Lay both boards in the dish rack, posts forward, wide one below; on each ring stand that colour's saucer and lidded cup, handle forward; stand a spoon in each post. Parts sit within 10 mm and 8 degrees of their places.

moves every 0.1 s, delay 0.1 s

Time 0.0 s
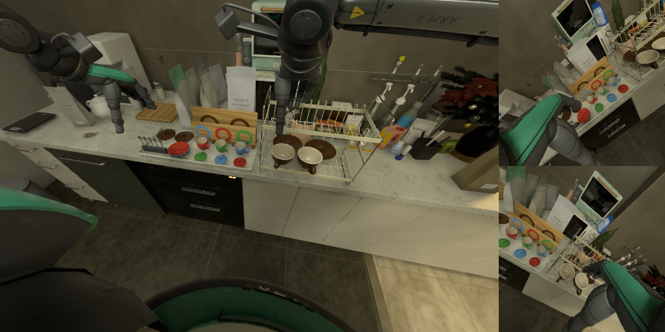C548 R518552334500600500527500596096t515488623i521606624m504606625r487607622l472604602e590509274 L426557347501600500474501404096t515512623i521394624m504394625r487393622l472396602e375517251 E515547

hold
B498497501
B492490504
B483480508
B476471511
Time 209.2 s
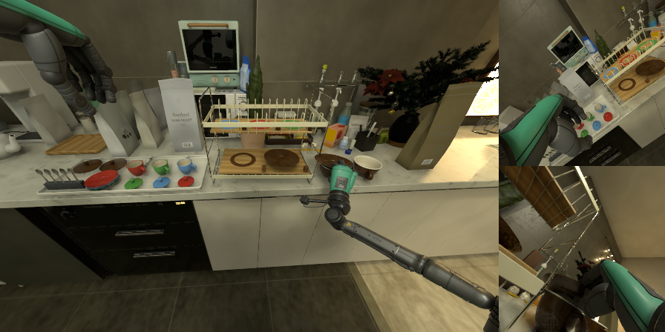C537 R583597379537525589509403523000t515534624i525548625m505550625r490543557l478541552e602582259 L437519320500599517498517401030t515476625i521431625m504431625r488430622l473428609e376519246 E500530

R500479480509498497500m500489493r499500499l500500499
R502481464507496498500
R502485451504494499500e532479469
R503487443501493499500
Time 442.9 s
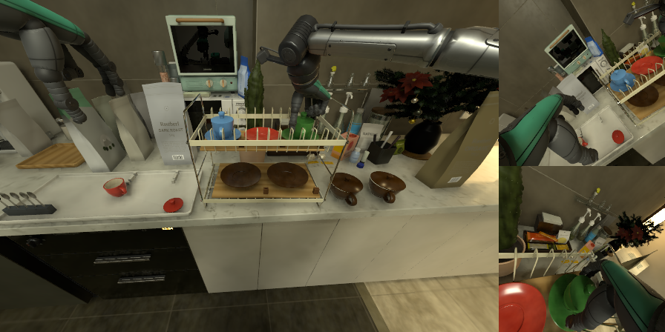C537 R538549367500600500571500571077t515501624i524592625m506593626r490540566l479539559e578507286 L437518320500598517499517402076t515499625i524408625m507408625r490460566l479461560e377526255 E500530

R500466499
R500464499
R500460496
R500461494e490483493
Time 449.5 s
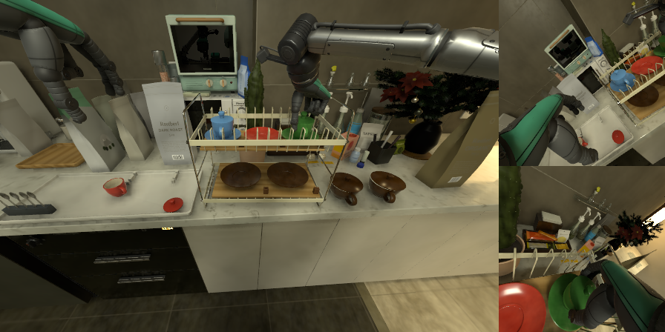C537 R538549367500600499571500570053t515511624i524579625m507580626r490542556l478542551e578508286 L437518320500598517499517402076t515499625i524408625m507408625r490460566l479461560e377526254 E500530

hold
Rt501519498i499492500m499490498r500501500
Rt500507500i500497500m500496500
R500500500t500499500i500501500m500501500r500499500
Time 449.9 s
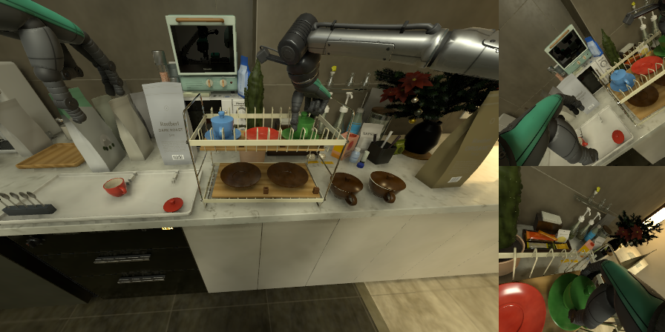C537 R538549367500600499571500570054t515511624i524579625m506580626r490543556l478542551e578508286 L437518320500598517499517402076t515499625i524408625m507408625r490460566l479461560e377526255 E500530

Rt500499500r500499500
Rt500499500i500502500m500502500
Rt500498500i500502500m500502500
Rt500496500i500506500m500505500r500500501l500500501
Rt500491500i500510500m500510500r500500503
Rt500493500i499509500r500499503l501498505
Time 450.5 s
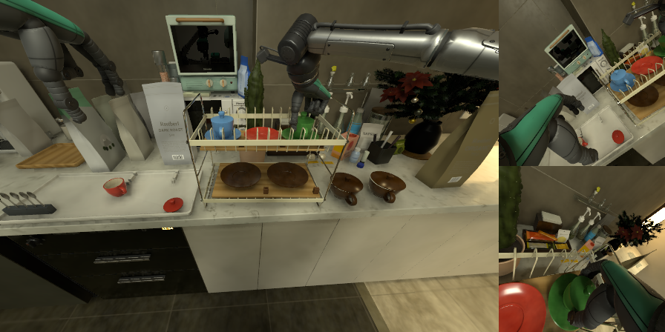C537 R538549367500600499571500570061t515507624i524583625m507584626r490542557l478542551e578508286 L437518320500598517499517402076t515499625i524408625m507408625r490460566l479461560e377526255 E500530

Rt500497500m500505499r500498507l500499503
hold
Rl501498503
Rr500500502l501498503
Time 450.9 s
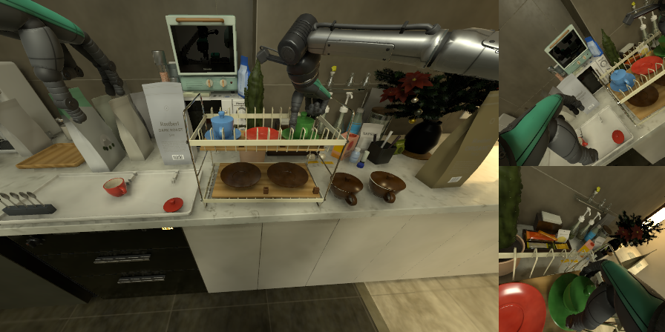C537 R538549367500600499571500570076t515501624i524592625m507592625r491540563l478540555e578508286 L437518320500598517499517402076t515499625i524408625m507408625r490460566l479461560e377526255 E500530

Rl501499503
Rr500500501
hold
R500494500l500500501
R500483500
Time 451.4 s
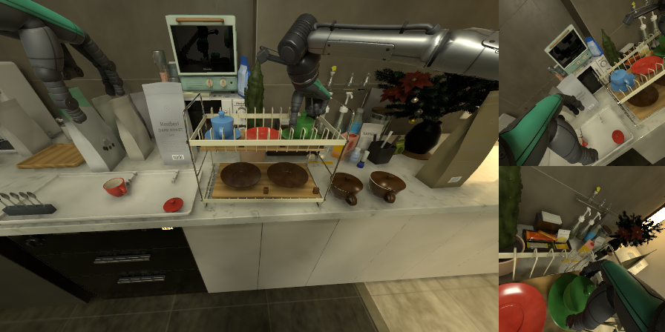C537 R538549367500600499571500570076t515501624i523592625m507593625r491540566l479539559e578507286 L437518320500598517499517402076t515499625i524408625m507408625r490460566l479461560e377526255 E500530

R500472499
R500466499
R500463498
R500460495
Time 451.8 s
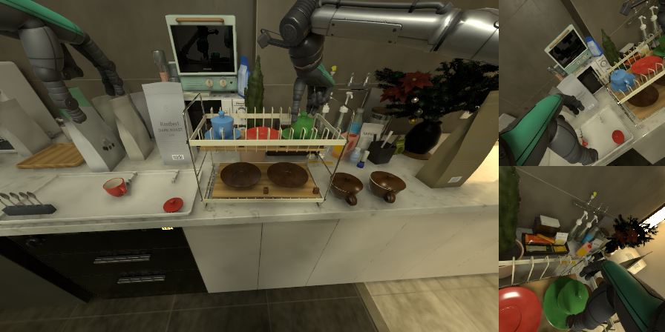C537 R538540367500600499571500570076t515501624i523592625m507593625r491540566l479539559e576505285 L437518320500598517499517402076t515499625i524408625m507408625r490460566l479461560e377526255 E500530

R500461493e491484493
R500468493500499500500e493486493
R500479495
R500490498
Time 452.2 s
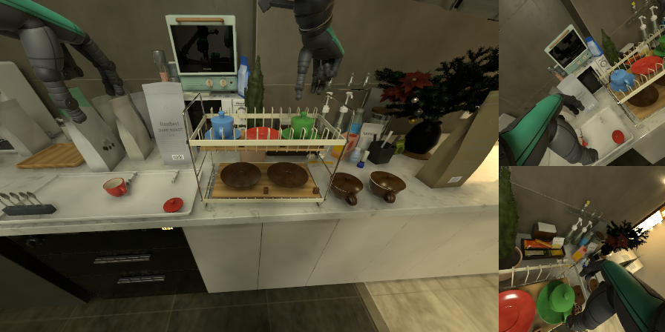C537 R538525365500600499571500570076t515501624i523592625m507593625r491540566l479539559e572499283 L437518320500598517499517402076t515499625i524408625m507408625r490460566l479461560e377526255 E500530

hold
hold
hold
hold
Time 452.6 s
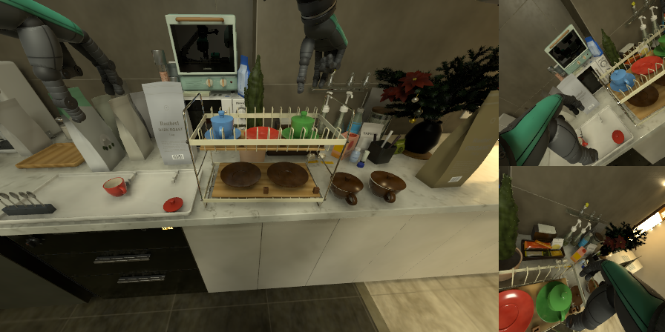C537 R538523365500600499571500571076t515501624i523592625m507593625r491540566l479539559e572498283 L437518320500598517499517402076t515499625i524408625m507408625r490460566l479461560e377526255 E500530

hold
hold
R506499490501496500500
R511498479502491499500
R518496469504486499500
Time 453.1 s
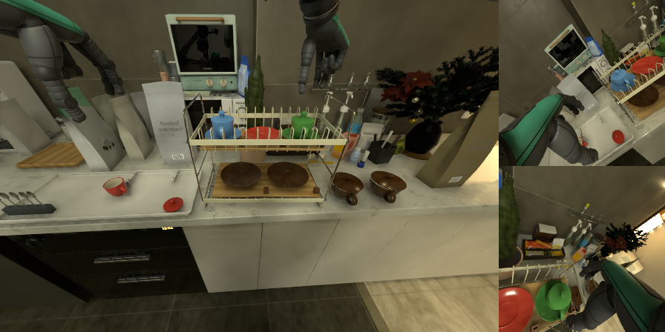C537 R539523362500600500568500573076t515501624i523592625m507593625r491540566l479539559e574498282 L437518320500598517499517402076t515499625i524408625m507408625r490460566l479461560e377526254 E500530

R520496463504483499500
R521496460504482499500e551505469
R520496460503481499500e547508467
R520496461503481498500
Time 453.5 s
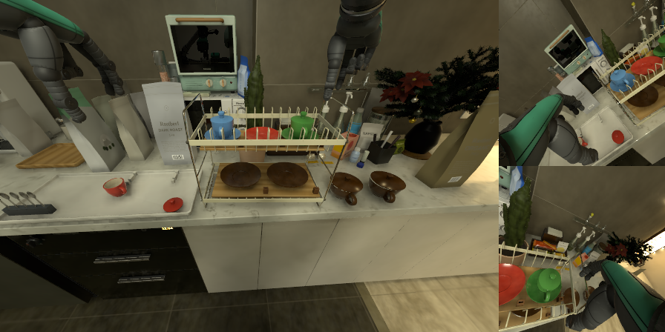C537 R546521348502600507550493587076t515501624i523592625m507593625r491540566l479539559e593500272 L437518320500598518499518402076t515499625i524408625m507408625r490460566l479461560e377527255 E500530

R520497462503481498500
R521496462504482498500
R521496461503482499500
R520496461503482499500
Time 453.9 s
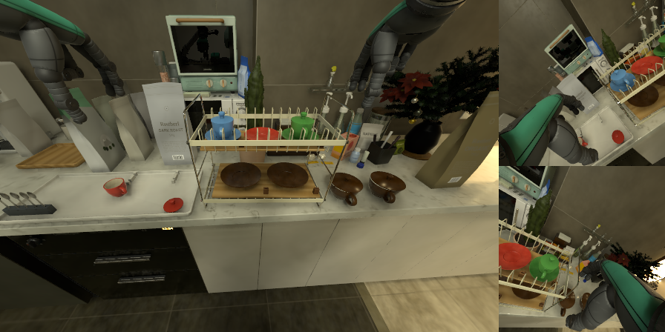C537 R555520333502599513526487596076t515501624i523592625m507593625r491540566l479539559e610507258 L437518320500598517499517402076t515499625i524408625m507408625r490460566l479461560e377526254 E500530

R519497464503483499500
R515497472502487499500
R510498481501491499500
R505499490500495499500
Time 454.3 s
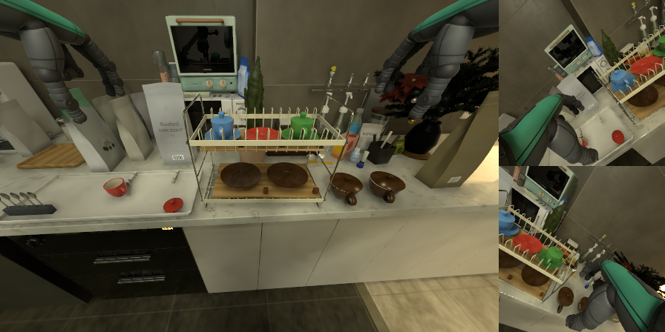C537 R561519320500598517505483598076t515501624i523592625m507593625r491540566l479539559e620517245 L437518320500598518499518402076t515499625i524408625m507408625r490460566l479461560e377526255 E500530

R502500497500498500500
hold
hold
hold
B496500500
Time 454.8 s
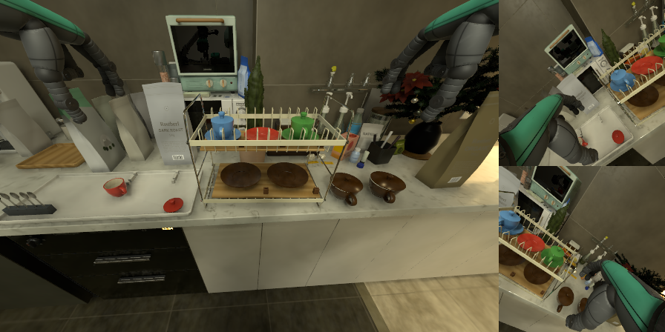C537 R562518318500598518502482598076t515501624i523592625m507593625r491540566l479539559e622519243 L437518320500598517499517402076t515499625i524408625m507408625r490460566l479461560e377526255 E500530

B484501501
B468502502
B453504503
B444504503
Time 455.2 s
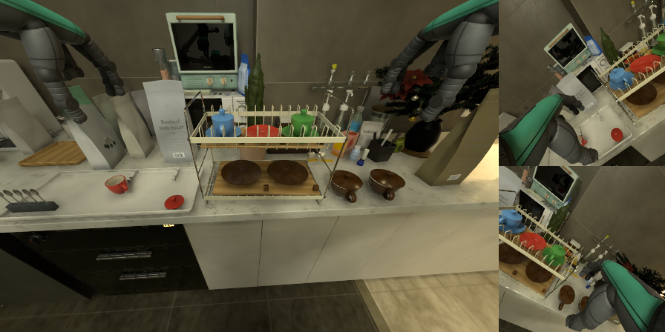C538 R562519318500599517502483599076t515501624i523592625m507593625r491540566l479539559e622519240 L437519320500599516499516401076t515499625i524408625m507408625r490460566l479461560e377526252 E500530

B442505503
B449504502
B462503502
B480501501
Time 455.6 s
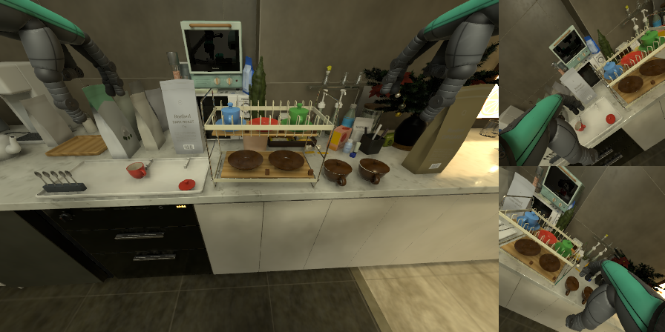C537 R562518318500598518502482598076t515501624i523592625m507593625r491540566l479539559e622519245 L437518320500598518499518402076t515499625i524408625m507408625r490460566l479461560e377527257 E500530

hold
hold
hold
hold
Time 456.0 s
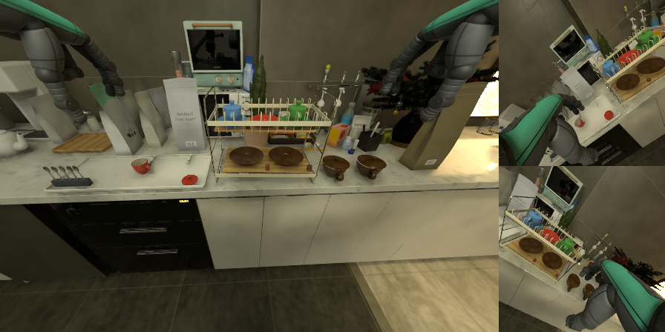C537 R562519318500598518502482598076t515501624i523592625m507593625r491540566l479539559e622519243 L437518320500598518499518402076t515499625i524408625m507408625r490460566l479461560e377526254 E500530

hold
hold
hold
hold
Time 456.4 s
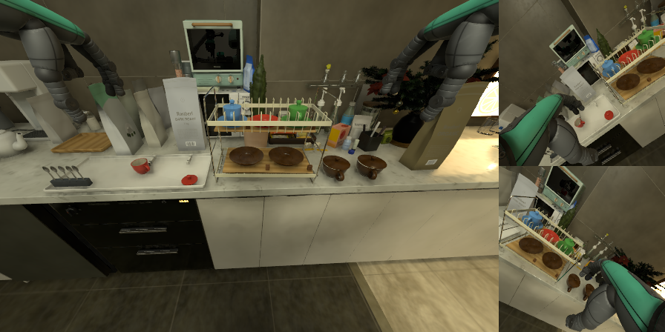C537 R562518318500598518502482598076t515501624i523592625m507593625r491540566l479539559e622519243 L437518320500598518499518402076t515499625i524408625m507408625r490460566l479461560e377526255 E500530

hold
hold
Ri500501500
Rt500494500i500508498m500503500r499500502
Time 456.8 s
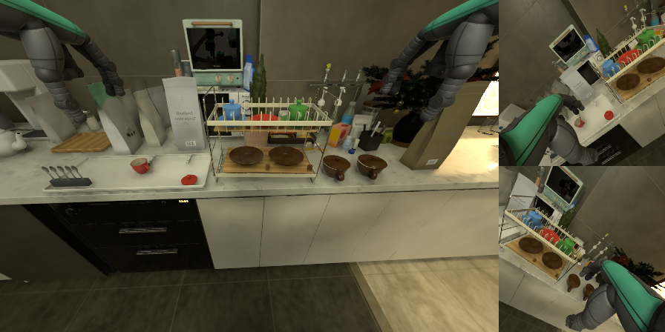C537 R562519318500598517502483598076t515501624i523592625m507593625r491540566l479539559e622519243 L437518320500598517499517402076t515499625i524408625m507408625r490460566l479461560e377526254 E500530

Rt500482497i499520493m499514497r499503518l500499507
Rt500471489i498528487m498526490r497527543l498509532
Rt499472485i498525487m498526488r494569542l494545544
Rt500481485i499518488m498522487r496580519l489581519
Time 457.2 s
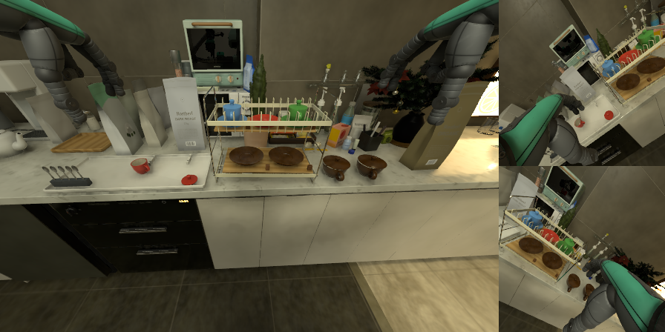C537 R562519318500598518502482598096t515483621i523612619m506607621r489544589l479538572e622519243 L437518320500598517499517402076t515499625i524408625m507408625r490460566l479461560e377526255 E500530

Rt500491491m499514491r501556497l492572493
hold
Rr502512494l501512488
R502502501501501501500t501503503i499497503m500497503r500501501l503497502
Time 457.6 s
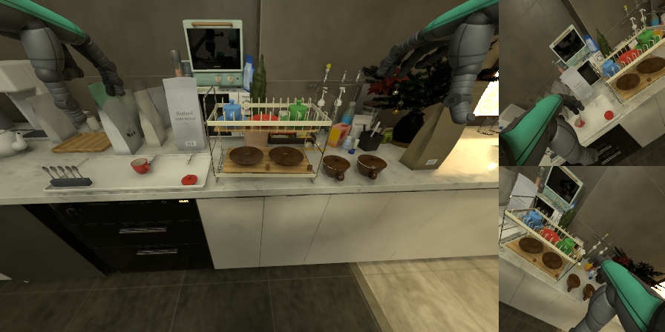C537 R562518318500598518502482598096t514464607i522629607m504630608r487623609l469620590e622519243 L437518320500598518499518402076t515499625i524408625m507408625r490460566l479461560e377526255 E500530

R509510505503504504500t501509507i499491508m500491508r500498503
R517519511505508507500t500506506i500498502m500499501r500497503l501499501
R525527515506511510500t500513508i500493504m500496502r500496503l500500501
R529532518508513512500t500501501i500496503m500496503r500496503
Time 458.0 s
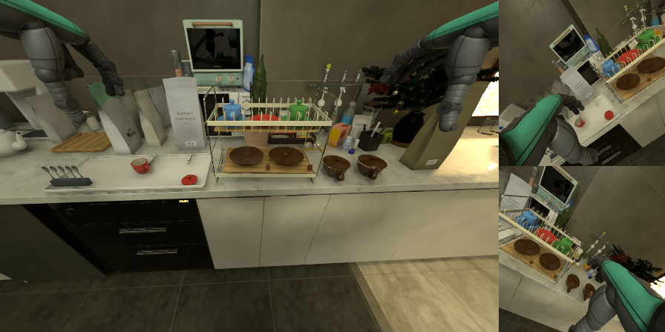C537 R565522321496598521508479597096t515471612i521624612m504625613r487625610l471618591e624523240 L437518320500598517499517402076t515499625i524408625m507408625r490460566l479461560e377526255 E500530

R531534519509513513500t500499499m500496504l501498502
R530535519509514512500t500498499i500500501m500499501
R530534519509514512500t500511506i500494503m500497501
R529534519509514513500t500499499i500499500m500498501
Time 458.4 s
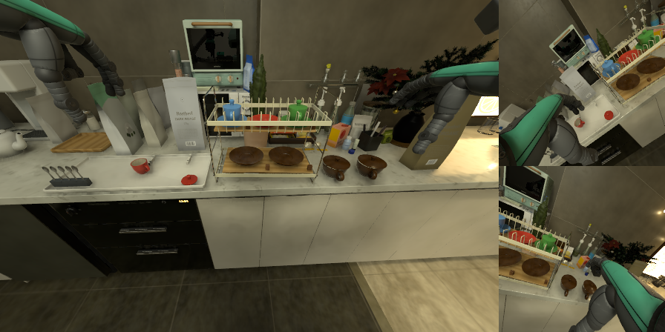C537 R577535328485593534529471591096t515473614i521620615m504622615r488621613l472617592e627535230 L437518320500598517499517402076t515499625i524408625m507408625r490460566l479461560e377526255 E500530

R530534519509514513500t500502501i500497502m500498501
R530535519509514512500t500513504i500492503m500495502
R530535519509514512500t500497499i500502500m500500501
R529534519509514513500i500505498m500502500e498510491
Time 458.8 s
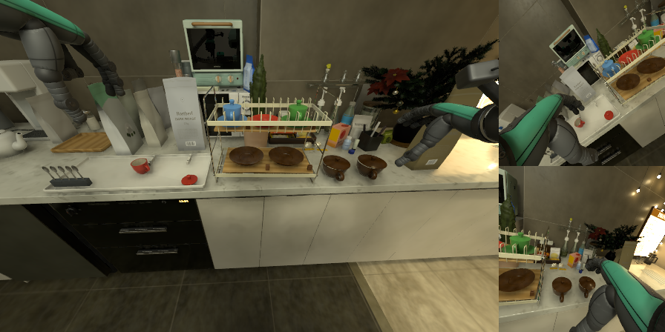C537 R588549337478585549551468580096t515480618i521615618m504619617r488621613l472617592e627541222 L437518320500598518499518402076t515499625i524408625m507408625r490460566l479461560e377526255 E500530

R529534519509514513500
R529534519509514512500
R529535518508514512500t500499499
R529535518509514512500
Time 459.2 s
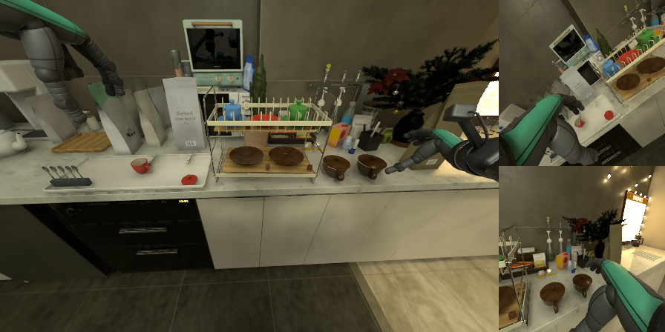C537 R600562345474573563570470564096t515474615i521620616m504620617r488621613l472617592e627544219 L437518320500598518499518402076t515499625i524408625m507408625r490460566l479461560e377526255 E500530

R529535519509514513500
R528534519509514513500
R529533519509514512500
R527531518509513511500
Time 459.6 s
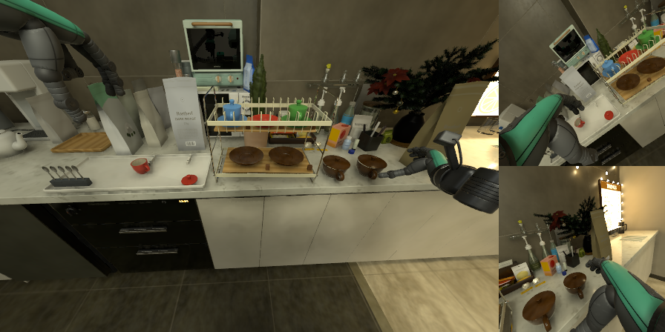C537 R611576352475561575585477547096t515474615i521620616m504621617r488621613l472617592e627543224 L437518320500598518499518402076t515499625i524408625m507408625r490460566l479461560e377526255 E500530

R519523513507510509500
R511514508504507506500
R507508505502505504500
R507508504502504503500
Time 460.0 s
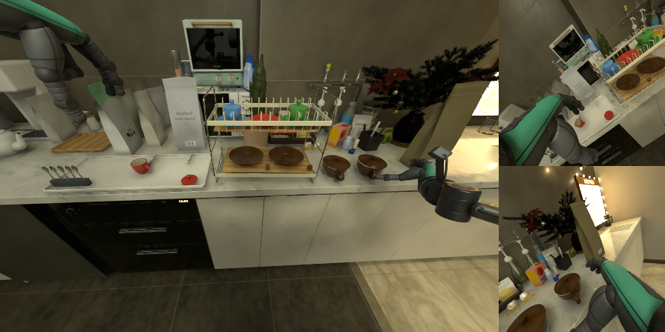C537 R620586358479551584593484533096t515474615i521620616m504621617r488621613l472617592e626541232 L437518320500598517499517402076t515499625i524408625m507408625r490460566l479461560e377526254 E500530

R507508505502503503500
R507508505502503503500e498502508
R506508506502503503500
R506508505502504503500
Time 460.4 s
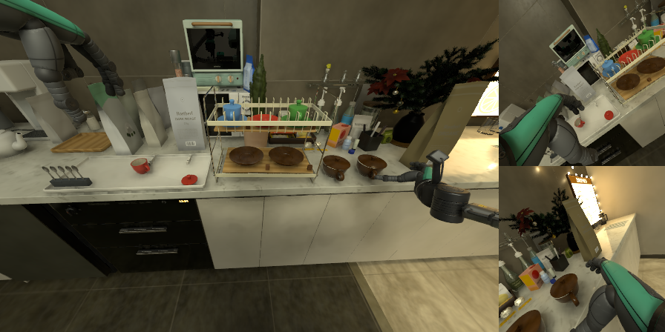C537 R623589360481547586595488528096t515474615i521620616m504621617r488621613l472617592e626540236 L437518320500598518499518402076t515499625i524408625m507408625r490460566l479461560e377526255 E500530

R505506505502503503500
R505507503502503502500e498513502
R506507503502503502500e498516500
R506507503502503502500e498522497
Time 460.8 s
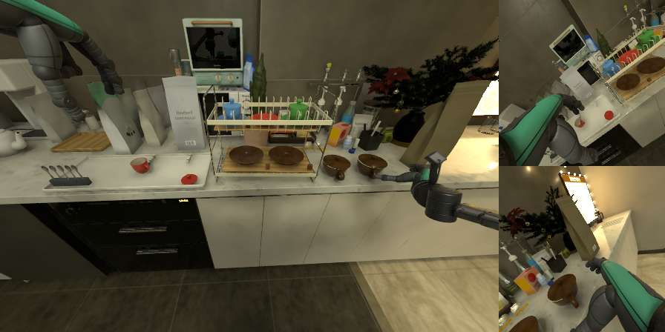C537 R625591362483544588597491523096t515474615i521620616m504621617r488621613l472617592e626543238 L437518320500598517499517402076t515499625i524408625m507408625r490460566l479461560e377526255 E500530

R507507503502503503500e498520497
R507509503502503503500e497521500
R507507503502503503500e497516501
R505505504502503502500e497513502
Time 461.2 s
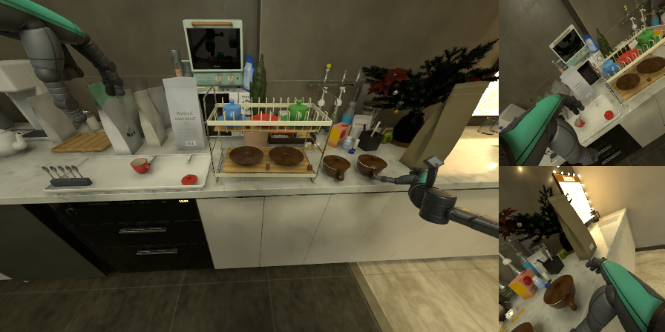C537 R628595364485542590598493519096t515474615i521620616m504621617r488621613l472617592e625551238 L437518320500598517499517402076t515499625i524408625m507408625r490460566l479461560e377526255 E500530

R505506504502503502500e497512503
R505508504502503503500e496514503
R508510506503504504500e494519503
R510512506503505504500e492523504
